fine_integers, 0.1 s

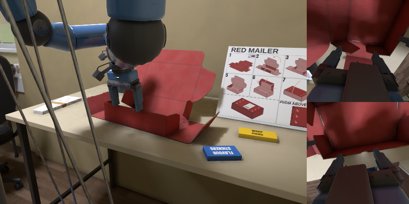R 389 28 85, 15 -2 -99, -11 -99 0, 93. L 516 130 96, 3 0 -100, -99 11 -3, 94. Base. Camera -215 -384 325, 85 44 -30, 46 -89 0
38943,2776,8530,31190,-1747,2413,9328,51554,13021,9606,-20779,23253,-247,9400,0,0,0

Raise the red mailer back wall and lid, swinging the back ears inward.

39132,2866,7126,31191,-1753,2257,9351,49511,13436,8585,-20960,23456,266,9400,19,-1,-4
